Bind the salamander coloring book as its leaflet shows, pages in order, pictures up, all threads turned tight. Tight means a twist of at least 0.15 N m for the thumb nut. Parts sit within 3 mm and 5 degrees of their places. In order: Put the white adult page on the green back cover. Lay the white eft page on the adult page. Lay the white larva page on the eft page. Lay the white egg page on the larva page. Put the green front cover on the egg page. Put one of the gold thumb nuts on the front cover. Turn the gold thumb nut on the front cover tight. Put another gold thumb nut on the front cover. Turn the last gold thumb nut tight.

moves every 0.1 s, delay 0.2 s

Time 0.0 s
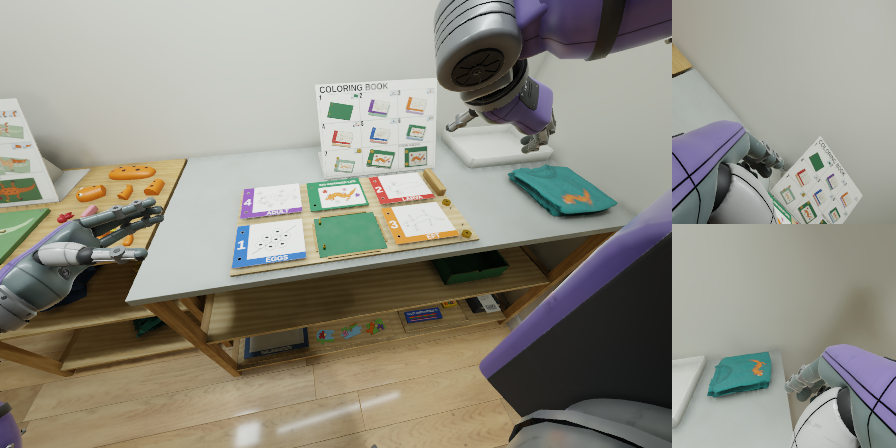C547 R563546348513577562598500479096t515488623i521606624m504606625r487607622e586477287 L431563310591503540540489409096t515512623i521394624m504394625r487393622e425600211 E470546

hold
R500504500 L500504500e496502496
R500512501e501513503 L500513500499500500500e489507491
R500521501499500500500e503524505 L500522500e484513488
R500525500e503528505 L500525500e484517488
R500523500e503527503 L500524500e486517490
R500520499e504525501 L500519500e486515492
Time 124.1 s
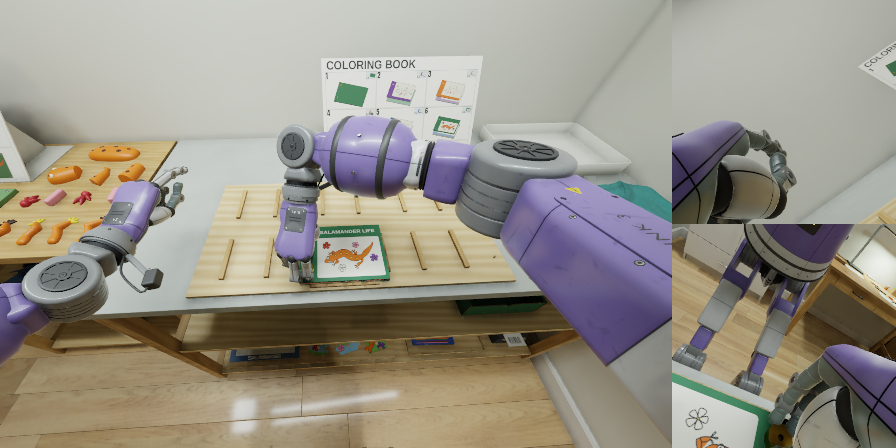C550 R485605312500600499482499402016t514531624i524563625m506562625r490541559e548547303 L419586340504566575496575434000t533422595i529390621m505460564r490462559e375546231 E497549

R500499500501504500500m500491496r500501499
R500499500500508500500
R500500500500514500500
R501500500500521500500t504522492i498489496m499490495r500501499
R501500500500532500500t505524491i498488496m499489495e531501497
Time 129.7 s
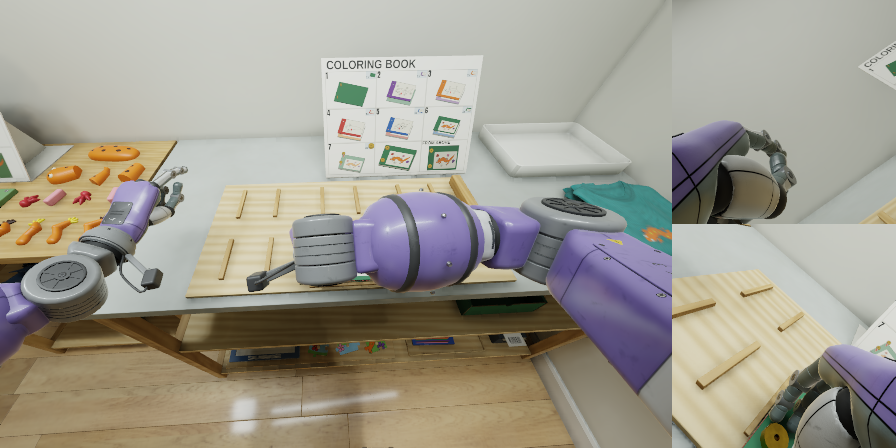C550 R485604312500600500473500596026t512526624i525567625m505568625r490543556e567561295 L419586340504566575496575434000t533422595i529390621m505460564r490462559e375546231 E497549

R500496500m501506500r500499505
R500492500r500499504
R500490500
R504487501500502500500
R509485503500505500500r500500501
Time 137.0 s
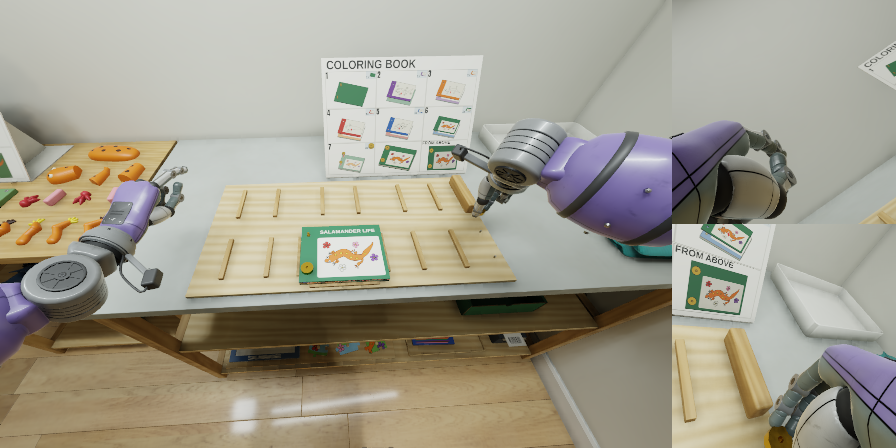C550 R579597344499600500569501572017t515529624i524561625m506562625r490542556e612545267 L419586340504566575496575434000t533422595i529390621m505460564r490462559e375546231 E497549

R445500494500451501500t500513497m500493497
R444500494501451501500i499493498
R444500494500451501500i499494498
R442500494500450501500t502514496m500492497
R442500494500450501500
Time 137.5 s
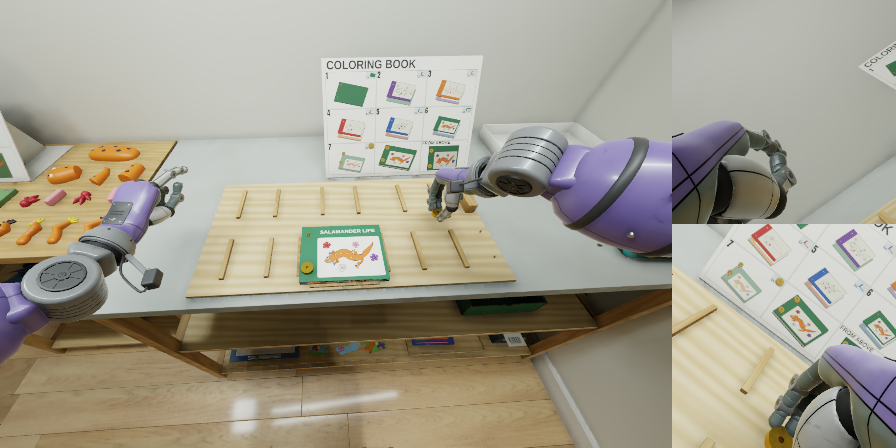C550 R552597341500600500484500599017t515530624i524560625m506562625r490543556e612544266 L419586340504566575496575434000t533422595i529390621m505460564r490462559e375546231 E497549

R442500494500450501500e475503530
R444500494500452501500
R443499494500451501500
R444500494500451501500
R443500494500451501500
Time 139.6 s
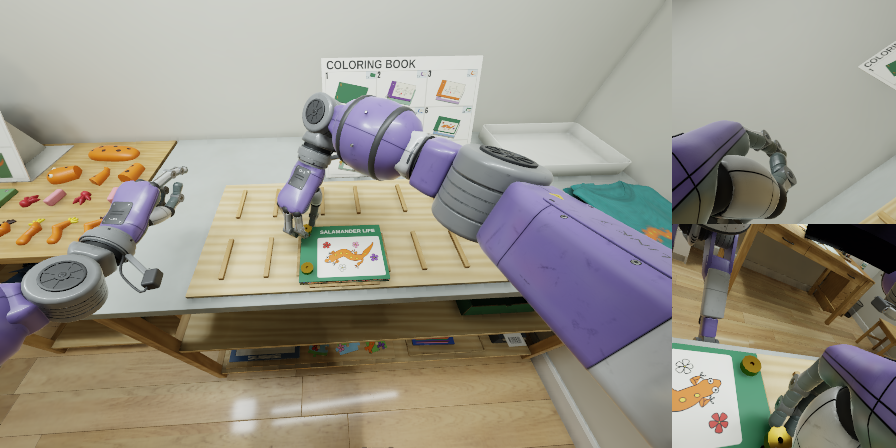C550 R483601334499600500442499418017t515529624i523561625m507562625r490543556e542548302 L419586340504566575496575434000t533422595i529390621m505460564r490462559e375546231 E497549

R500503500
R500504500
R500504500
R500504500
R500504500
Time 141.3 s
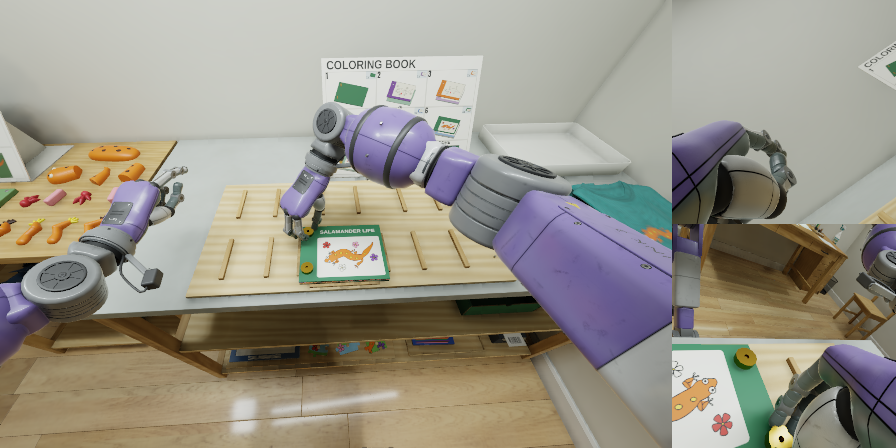C550 R484604334500600500429500430017t515530624i523560625m506562625r490543556e548551302 L419586340504566575496575434000t533422595i529390621m505460564r490462559e375546231 E497549

R500502501499554501500
R500502500500550501500e532501490
R501502500500547500500
R501502500500547500500
R501502501500549500500
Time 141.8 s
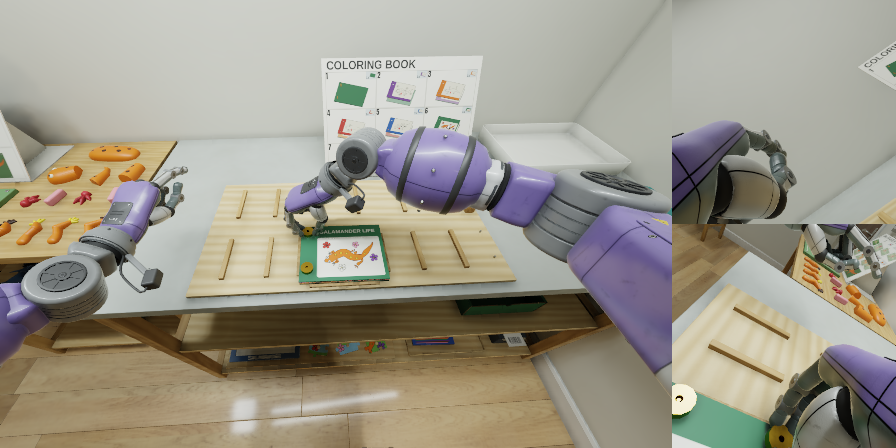C550 R483604335500600500401500515017t515530624i523561625m506562625r490543556e572553297 L419586340504566575496575434000t533422595i529390621m505460564r490462559e375546232 E497549

R501502501500551501500
R501502501500556500500t501511497
R501502501500559500500
R501502501500560500500e456517503
R501502501500560499500
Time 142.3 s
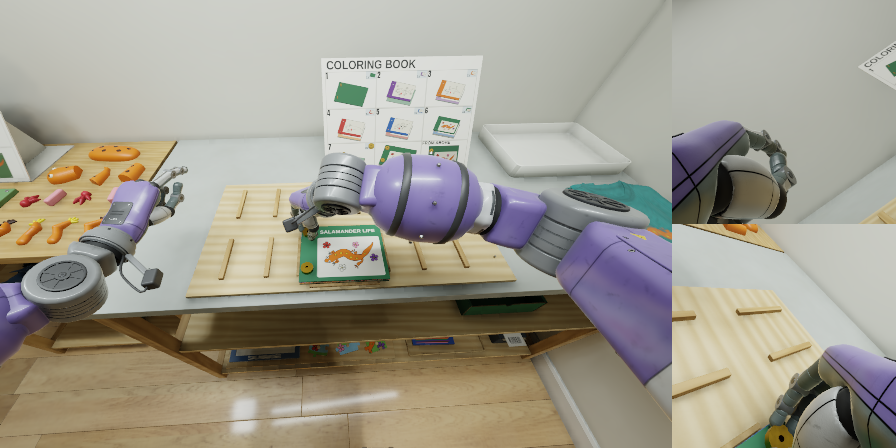C550 R483604335500600499447501585017t515530624i523561625m506562625r490543556e570558295 L419586340504566575496575434000t533422595i529390621m505460564r490462559e375546232 E497549

R501502501500561499500e444510502
R501502500500552499500e452500503
R501501500501529498500
hold
R501501500500502499500
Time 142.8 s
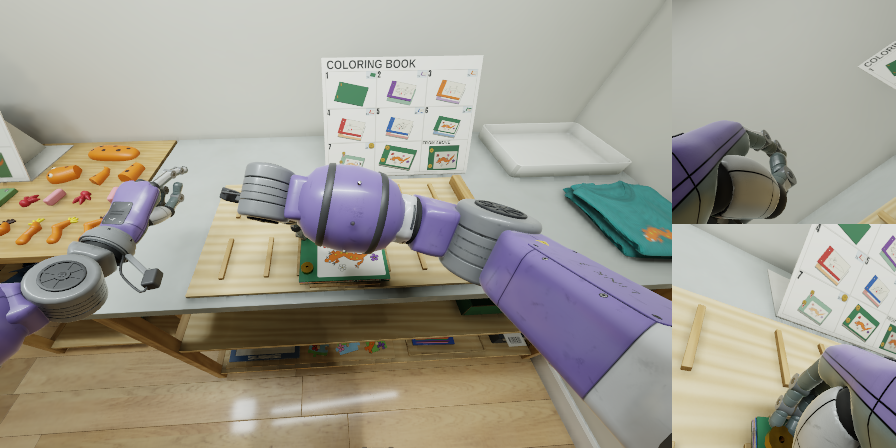C550 R483604335499600500549501587017t515529624i523560625m506562625r490543556e547564297 L419586340504566575496575434000t533422595i529390621m505460564r490462559e375546231 E497549

hold
R500500500500500500500
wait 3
R501501500500499500500t500509498i500497499m500495498
R501502500500496500500t500503500i500499500m500499500e506495503
R501502500500491500500t500499500i500501500m500501500e512489505
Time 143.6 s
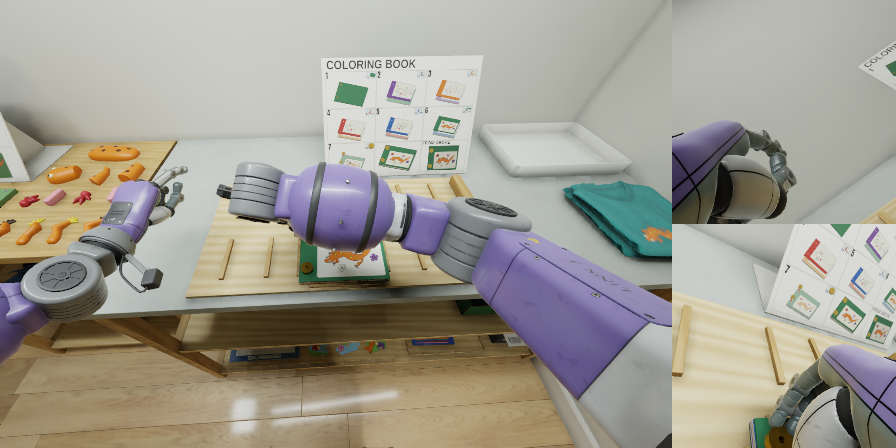C550 R483604335500600500552500586017t515529624i523560625m506562625r490543556e544563297 L419586340504566575496575434000t533422595i529390621m505460564r490462559e375546231 E497549

R501501500500484500500t500499500i500501500m500502500
R501501500499468500500t500498500i500502500m500502500
R501501500499452500500i500502500m500502500
R501500500500442501500
R500500499500440501500
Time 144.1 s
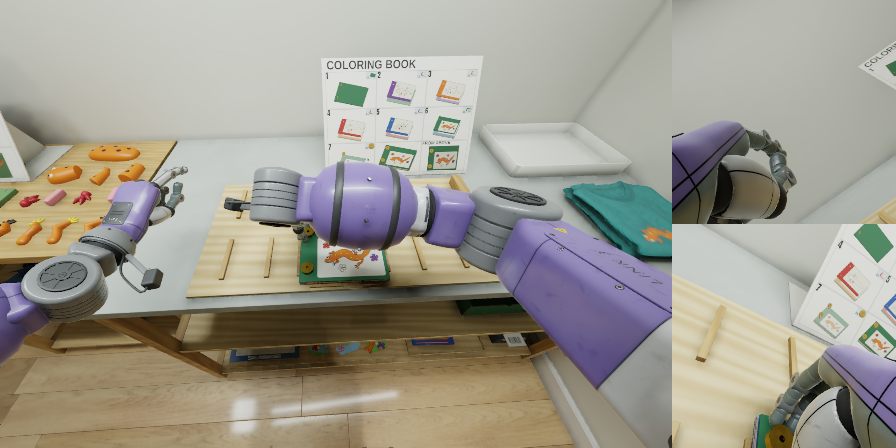C550 R484605335500600499520501598022t516526624i524563625m506564625r490543556e551560298 L419586340504566575496575434000t533422595i529390621m505460564r490462559e375546231 E497549

R500499499500441501500t500501500e541484495
R499499499500442501500i500501500m500502500r500500501
R500499500500448501500
R500499500500452501500
R501499501500455501500t499500500m500501500r500499501
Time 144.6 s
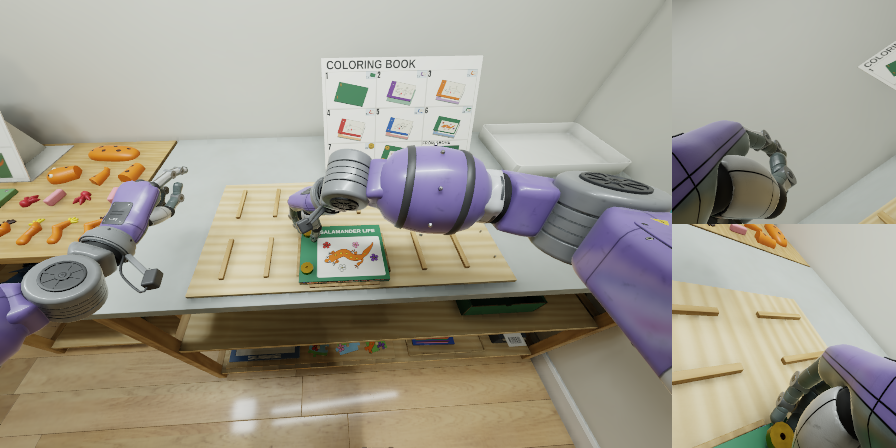C550 R483605334501600499427501569023t516527624i524565625m506565625r490543557e572553296 L419586340504566575496575434000t533422595i529390621m505460564r490462559e375546231 E497549

R500499501500457501500i500501500r500498503
R499500501500456501500r500498504
R499500500499453501500
R500500499499449501500
R500500500500445501500r500500502
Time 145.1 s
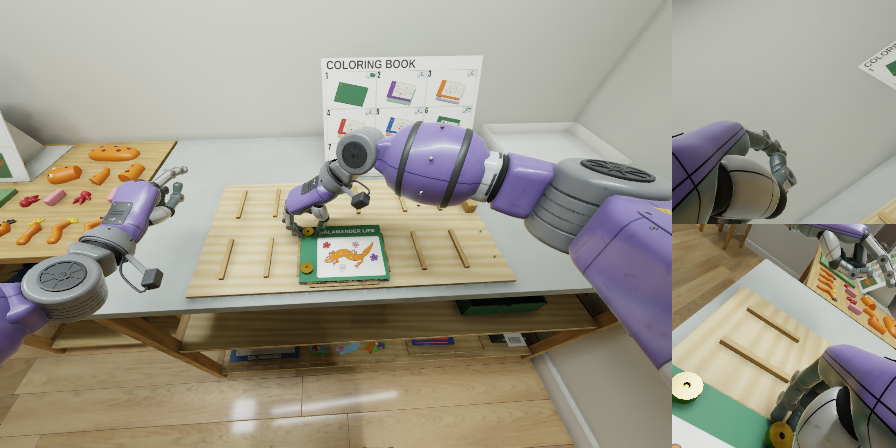C550 R484605334500600500400500497024t515527624i524566625m506567625r490541560e571550298 L419586340504566575496575434000t533422595i529390621m505460564r490462559e375546231 E497549

R500500500501442500500i500501500r500500503e437490510
R500499500500452500500t500499500
R500499499500473499500
R500500499500491499500r500500501
Rr500499501
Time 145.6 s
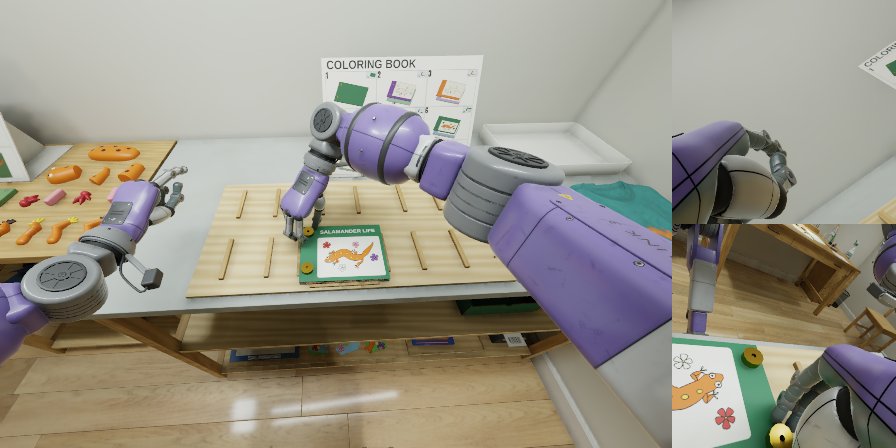C550 R484604334498600499439498421025t515527624i524566625m506567625r490541564e546549302 L419586340504566575496575434000t533422595i529390621m505460564r490462559e375546231 E497549

Rr500499502
R500500501t500505500i500497500m500495500
R500500502r500500501
R500500502500501500500i500497500m500495500
R500500501500502500500t500499500i500496501m500499500
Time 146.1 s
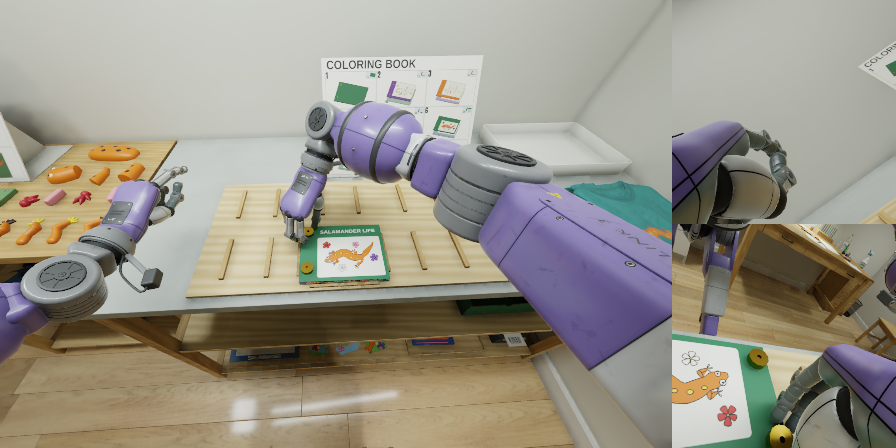C550 R484604334499600499442499419022t515528624i524565625m506565625r490540566e542548302 L419586340504566575496575434000t533422595i529390621m505460564r490462559e375546231 E497549

R500500500501504500500
R500500500501504500500i500495500m500500499
R500500500500507500500t500504499i500498499m500497499
R500500501499513500500t500509498i499497498m500495498r500501498
R501500501500525500500t500508499m500496499r500500497
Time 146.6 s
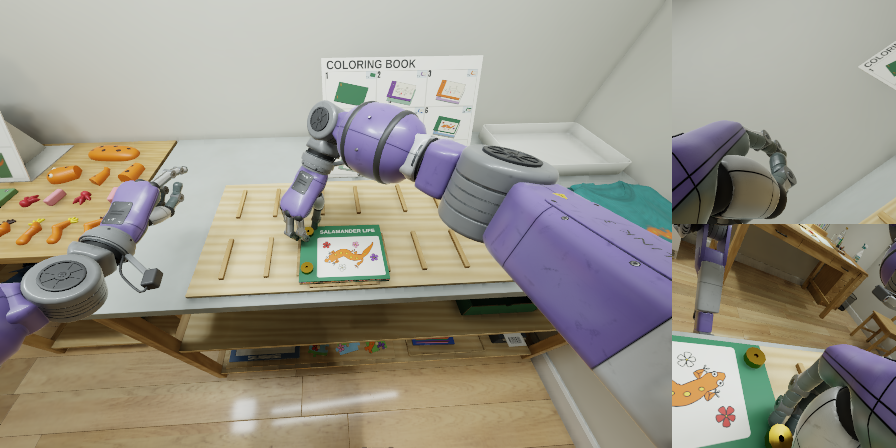C550 R483604334499600500438500422020t516528625i524561626m506564625r490540566e544548302 L419586340504566575496575434000t533422595i529390621m505460564r490462559e375546231 E497549

R501500501500540500500t500508499i499496499m500496499r500500497e548504496
R500500501500550500500t500508498i499495499m500495498r500500497
R500500501500552500500t501509497i499494498m500494497r500500497
R500500501500549501500t501510497i499493498m499493497r500500497
R501500501500547501500t501511497r500500497
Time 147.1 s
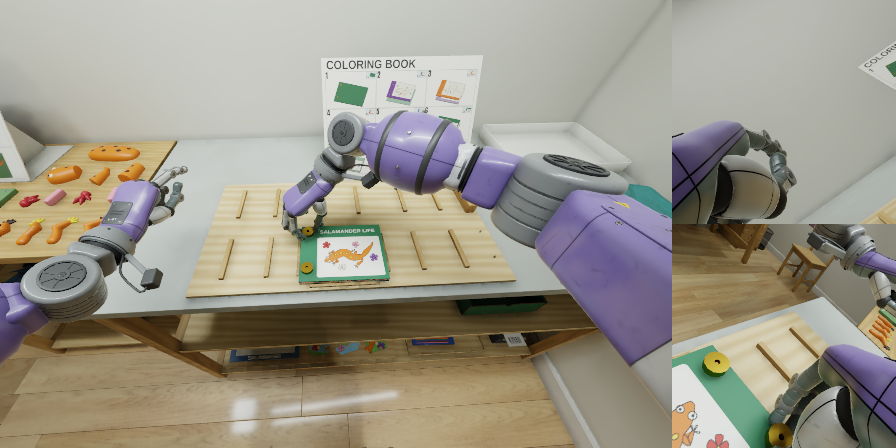C550 R484604335501600500404501472017t515530625i524562626m507563625r490540562e561550301 L419586340504566575496575434000t533422595i529390621m505460564r490462559e374546231 E497549

R501500501500545501500t501512497m499493498r500501497
R500500501500543500500
R500500500500544500500i498493498r500501498
R500500501500546500500r500501498
R500500501500550501500
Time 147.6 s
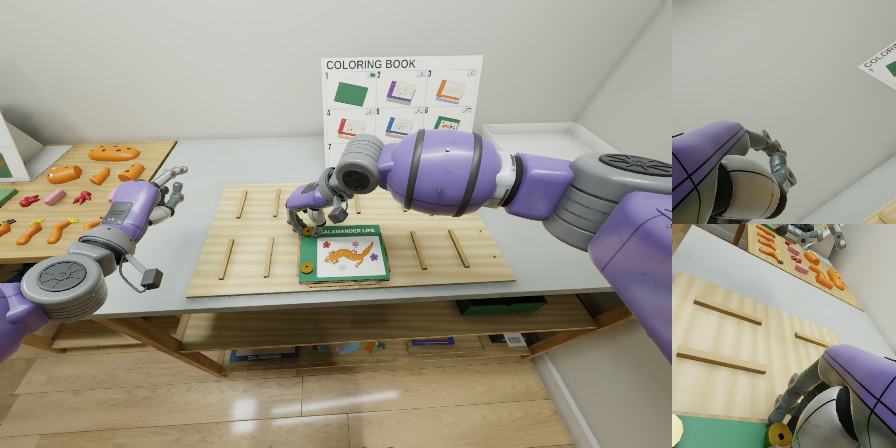C550 R484604335501600499413501550016t516531624i524562625m506562625r490541558e574548297 L419586340504566575496575434000t533422595i529390621m505460564r490462559e375546231 E497549

R500500501500556501500
R500499502500559500500
R500499502500559499500e453515505
R501500501501558499500
R501500501501557499500t500513496m501496498r500501500e447508501
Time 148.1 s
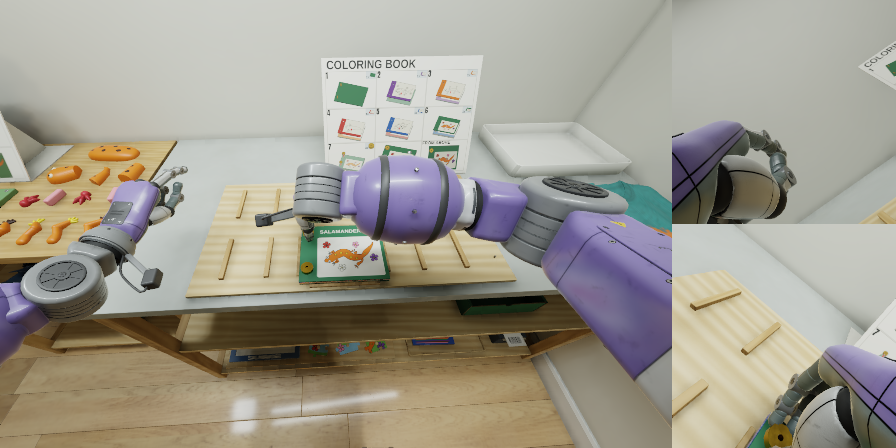C550 R484604335499600499488501599016t516530625i524561625m506561625r490542556e565556298 L419586340504566575496575434000t533422595i529390621m505460564r490462559e375546231 E497549

R501499500500540499500
R501499500500518499500
R501500501500504499500t501512496i499495498
Rt501513496
Rt502514496
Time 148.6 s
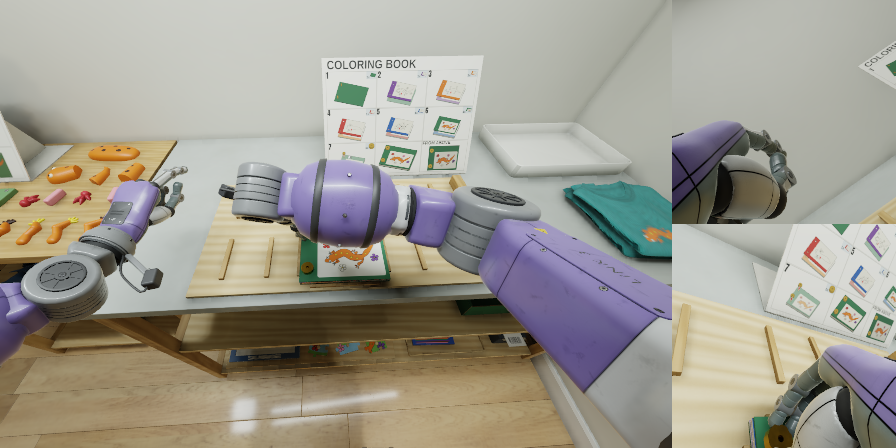C550 R484604335499600500552501585017t515529624i524561625m507562625r490543556e545560298 L419586340504566575496575434000t533422595i529390621m505460564r490462559e375546231 E497549

Rt502512497i499496499
R501500500500498500500t501505499i500498500m500498500
R501500500500496500500t500499500i500501500m500501500
R500500501500491500500e509494503
R500500501500485500500t499498500i499502500m500502500
R500499500500470500500t499498500i500502500m500503500
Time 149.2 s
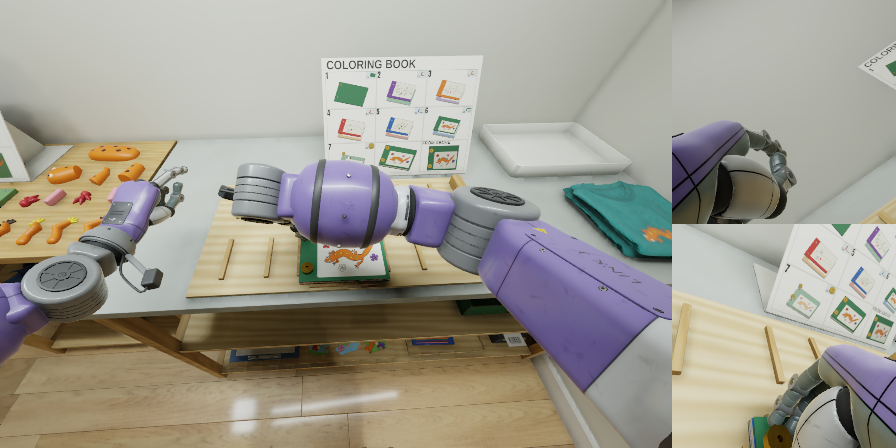C550 R484604335500600500551500586018t515528625i524561626m507562625r490543556e545560298 L419586340504566575496575434000t533422595i529390621m505460564r490462559e375546231 E497549

R500500500499454500500i500503500m500503500
R500500500499443500500e551485498
R500500499500440501500
R500500499500441501500t500501500i500502500m500501500r500499503
R500501499499442501500i500502500m500501500r500499505e533481496
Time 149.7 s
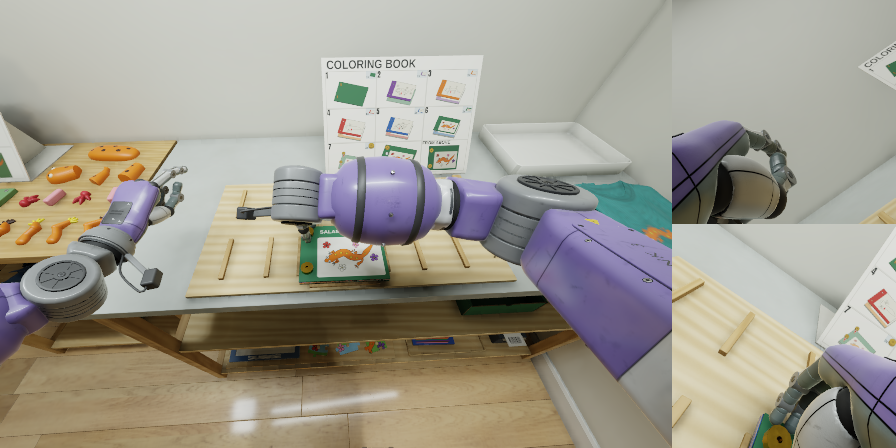C550 R484604335501600499493501600025t514525625i524564625m507565625r490543556e561555299 L419586340504566575496575434000t533422595i529390621m505460564r490462559e374546231 E497549

R500499500499446501500i500502500m500501500r500499505e520474501
R500498500500453502500r500499505
R500499501500458502500r500499505
R500500501500458501500r500499504
R499499501500459501500
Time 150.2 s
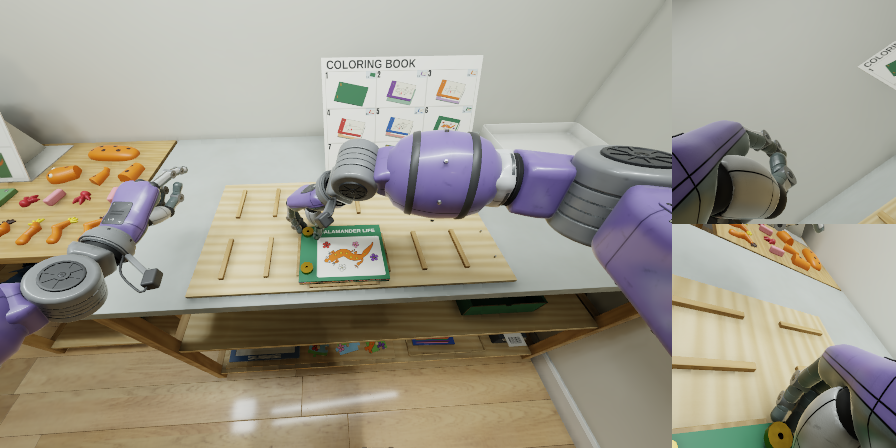C550 R484604335501600499419501558025t514526625i524566625m507566625r490542561e574545298 L419586340504566575496575434000t533422595i529390621m505460564r490462559e374546231 E497549

R499499500500457501500
R499500499500452501500
R499500499500446500500
R499500500500443500500
R499500500500444500500
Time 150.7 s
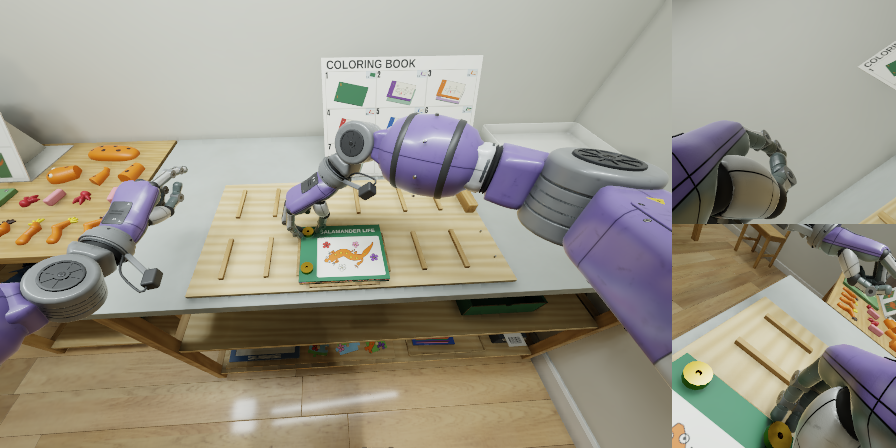C550 R484604335500600500401500487026t514526625i524567625m507567625r490541565e566548300 L419586340504566575496575434000t533422595i529390621m505460564r490462559e374546231 E497549

R500500499500460500500
hold
hold
hold
R500500500500500499500
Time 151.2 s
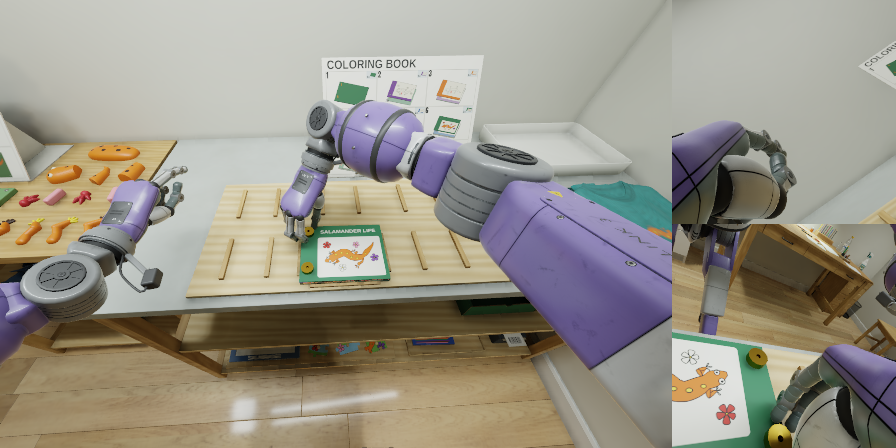C550 R484604334498600499443498418026t514526625i524567625m507567625r490541565e542547302 L419586340504566575496575434000t533422595i529390621m505460564r490462559e375546231 E497549

hold
Rt501506500i500496500m500496500
R499500500
R499500500500501500500t500506500i500496500m500496500
R499500500500502500500t500500499i500495500m500501500
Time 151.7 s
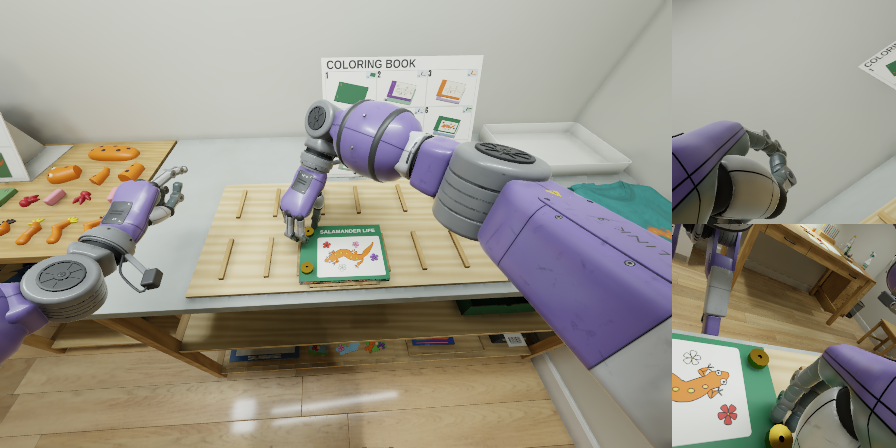C550 R484604334499600499443499418024t515527625i524566625m507566625r490541565e542547302 L419586340504566575496575434000t533422595i529390621m505460564r490462559e375546231 E497549

R500500500500503500500t500500499
R500500500500504500500t500507498i499499499m500497499
R500500500500507500500t501513497i499498498m499495498r500500498
R499500500500513500500t501510498i499499499m500496499r500500497e517500500
R500500500500524500500i499497499
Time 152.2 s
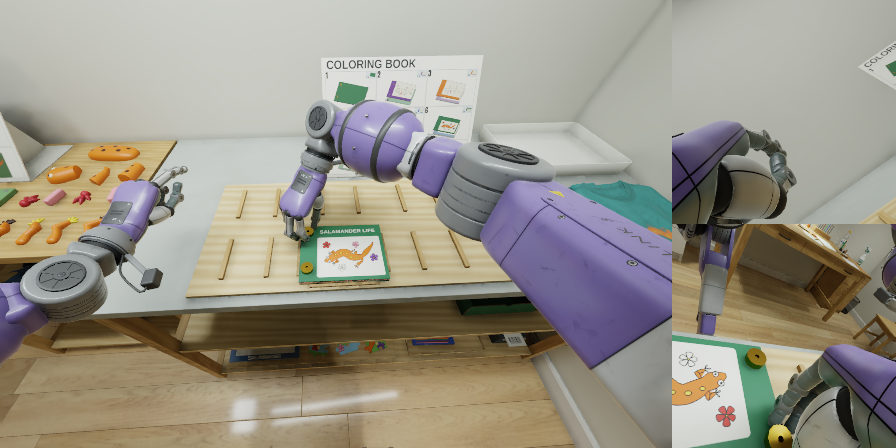C550 R484604334500600499439499420020t515529624i524562626m507565625r490541565e543548303 L419586340504566575496575434000t533422595i529390621m505460564r490462559e375546231 E497549

R500500501500540500500t501509498i499495499m500496499r500500497
R500500501500552500500t501510498r500500497e556503493
R500500500500553501500t501511497i499494498m499495498
R500500500500550501500t501512497i499493498m500494498r500500497
R500500500500545501500t501513496e528487495
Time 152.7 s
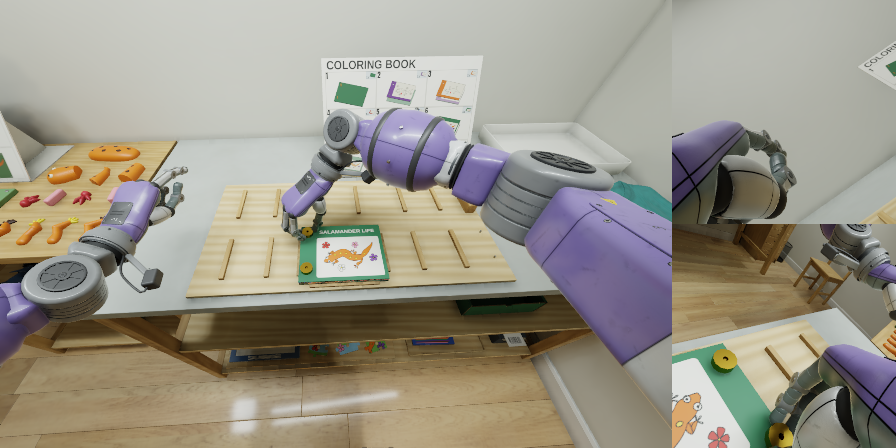C550 R483604335501600500407501462017t515531624i524563625m506563625r490541561e560549301 L419586340504566575496575434000t533422595i529390621m505460564r490462559e374546231 E497549

R500500500500543500500r500501497e519490496
R500500500500542500500
R500500500499544501500i498493498
R500500501500544501500r500501499
R500500501500548500500
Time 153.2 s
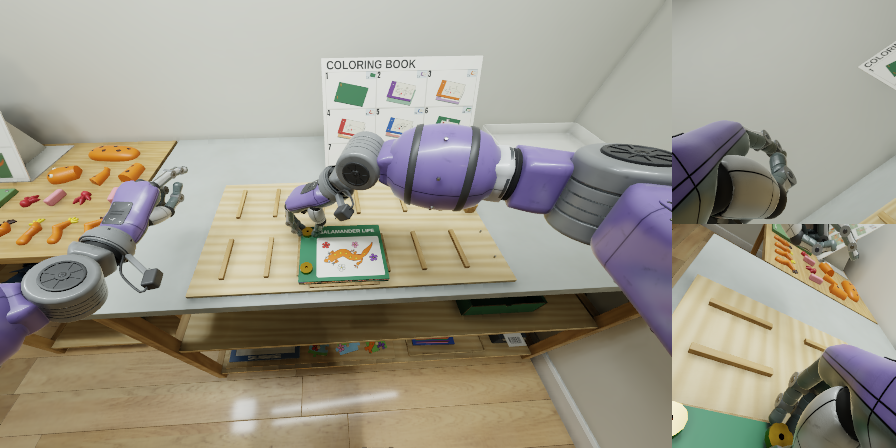C550 R484604334501600500409501541017t515532624i524563625m507563625r490542557e574545298 L419586340504566575496575434000t533422595i529390621m505460564r490462559e375546231 E497549

R500500501500553500500
R500500502500557500500e464516505
R500500502500559500500
R500500502500559499500e447512505
R500500501500559499500
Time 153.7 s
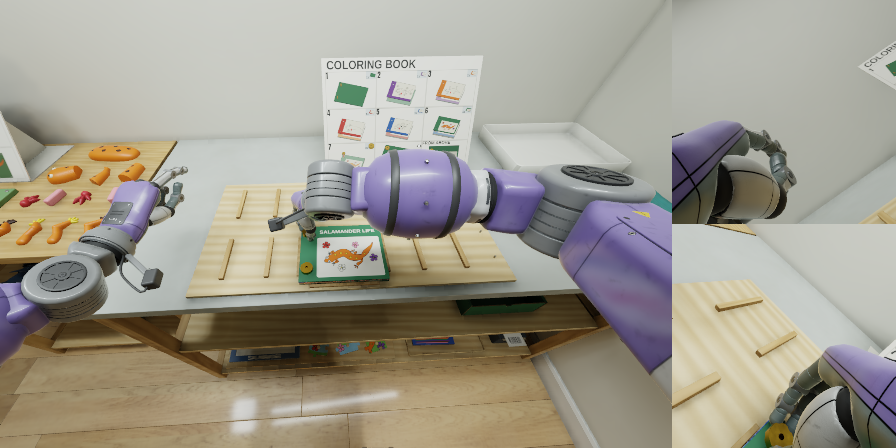C550 R483605334499600499472501596017t515531624i524563625m507563625r490542556e566552299 L419586340504566575496575434000t533422595i529390621m505460564r490462559e375546231 E497549

R501500501500545499500e457503501
R501500500500522499500t503514496r500501499
hold
hold
R500500501500499499500i499494498
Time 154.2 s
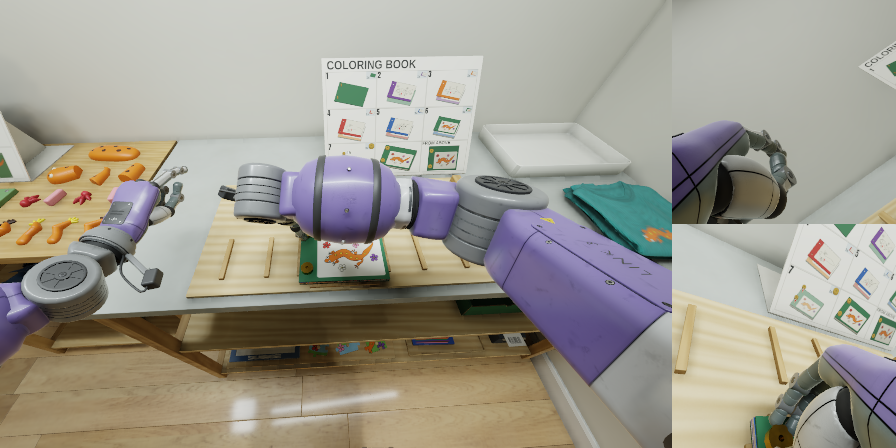C550 R483605335498600500550501587017t514531624i524562625m506562625r490543556e546556300 L419586340504566575496575434000t533422595i529390621m505460564r490462559e375546231 E497549

R500500501500498499500t501507498i500497499m500498499
R500499501500496500500t499500500i500501500m500501500
R500500500500491500500t500499500
R500500500500483500500t500499500i500502500m500502500
R500500500500467500500t500498500i500502500m500502500
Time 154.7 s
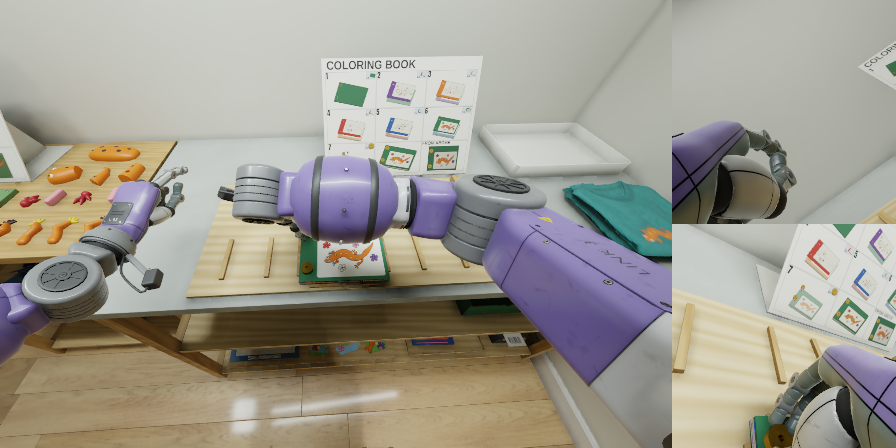C550 R484605335500600500550500587018t515530624i524562625m506562625r490543555e546556300 L419586340504566575496575434000t533422595i529390621m505460564r490462559e375546232 E497549

R500500500500451500500t500498500i500503500m500503500e545487501
R501500500500443500500i500502500
R501500500499441501500m500501500e548483495
R500500500499442501500t500499500r500499501
R500500499499444501500r500498505e528477497
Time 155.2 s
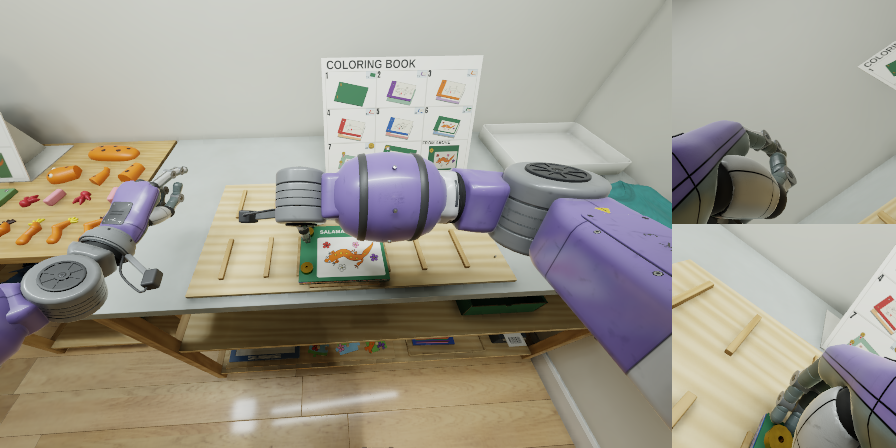C550 R483604335501600500488500599025t515526625i524566625m506566625r490543555e562552300 L419586340504566575496575434000t533422595i529390621m505460564r490462559e375546231 E497549

R500500499500449501500t500500499r500499506
R500498501500456502500r500499505
R500499501500460501500t500501500i500501500r500499505
R500499501500460501500m500501500r500499504
R499500500499459501500r500499504
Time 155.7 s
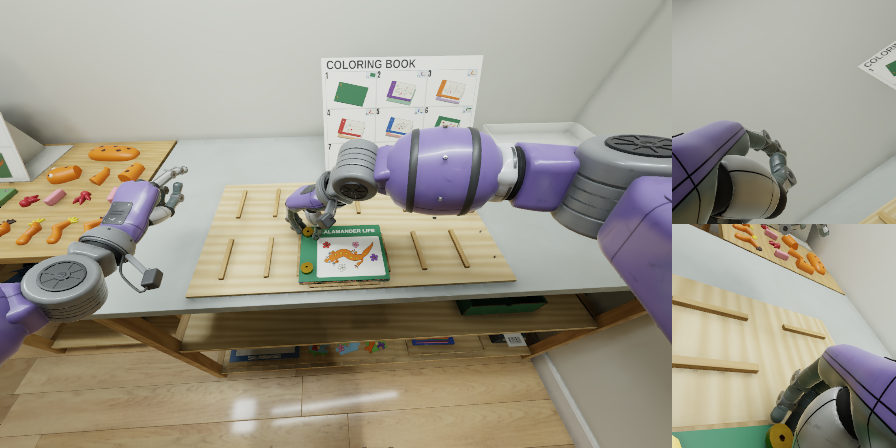C550 R484605334501600500413501550025t515526624i524566625m506567625r490542561e574542299 L419586340504566575496575434000t533422595i529390621m505460564r490462559e375546231 E497549

R499500500499458501500e478521502
R499500500500452500500
R500501500500445500500
R500500500500441500500
R500500499500444500500
